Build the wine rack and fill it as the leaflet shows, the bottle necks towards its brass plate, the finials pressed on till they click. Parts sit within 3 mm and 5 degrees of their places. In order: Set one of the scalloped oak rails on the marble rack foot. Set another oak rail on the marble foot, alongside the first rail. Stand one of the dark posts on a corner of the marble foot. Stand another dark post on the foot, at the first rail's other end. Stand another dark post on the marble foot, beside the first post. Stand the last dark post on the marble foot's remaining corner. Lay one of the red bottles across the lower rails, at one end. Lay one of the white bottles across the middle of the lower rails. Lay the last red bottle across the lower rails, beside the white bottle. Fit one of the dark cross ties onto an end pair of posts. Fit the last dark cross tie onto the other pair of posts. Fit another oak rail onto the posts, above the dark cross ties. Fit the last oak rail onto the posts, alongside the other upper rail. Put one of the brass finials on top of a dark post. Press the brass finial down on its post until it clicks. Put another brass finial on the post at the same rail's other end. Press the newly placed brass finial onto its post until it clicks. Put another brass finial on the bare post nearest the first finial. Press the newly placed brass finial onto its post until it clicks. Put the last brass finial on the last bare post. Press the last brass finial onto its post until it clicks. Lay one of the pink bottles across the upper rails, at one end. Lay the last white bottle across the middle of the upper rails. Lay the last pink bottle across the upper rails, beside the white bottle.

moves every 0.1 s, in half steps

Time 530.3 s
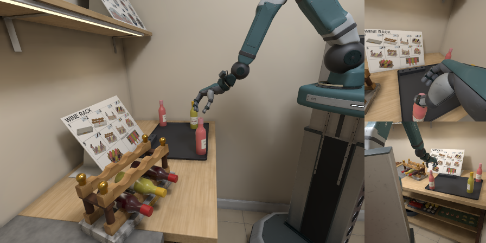C520 R519558450458584466437500578037t515521624i521573625m504573626e601437437

R502498500
hold
hold
hold
hold
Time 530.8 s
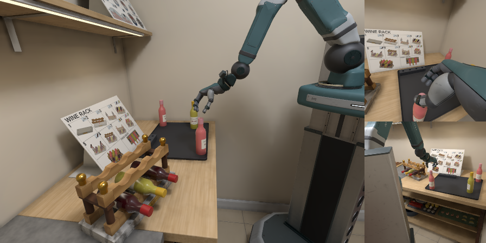C520 R519558449458584466437500578037t515521624i521573625m504573626e601437437

R502516500t500493501i500507501m500506500
R504530501t500487501i500513501m500512500
R504526501t500488500i500512500
hold
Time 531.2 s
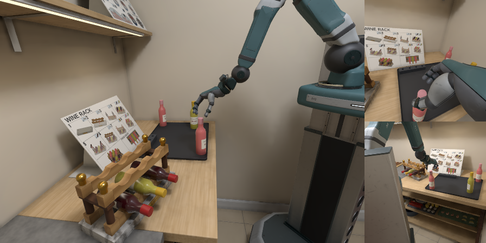C520 R520562449458584466437500578058t515511625i521584626m504583626e598439437

R502500500
hold
R500504500
R500528502
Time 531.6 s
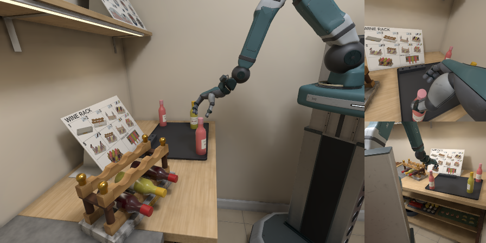C520 R520562450458584466437500578063t515508624i521586625m504585626e597440438

R500552502
R500570502
R500578500
R500580500
